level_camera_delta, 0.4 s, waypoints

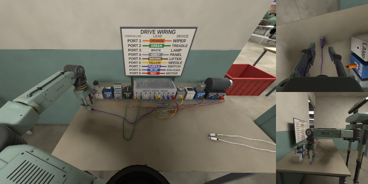R -324 482 446, -1 100 0, 21 0 98, 41. Base. Head 0 40. Camera 541, 0 64 77, 100 0 0

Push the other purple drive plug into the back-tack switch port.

R501538501500501502486 B500500500
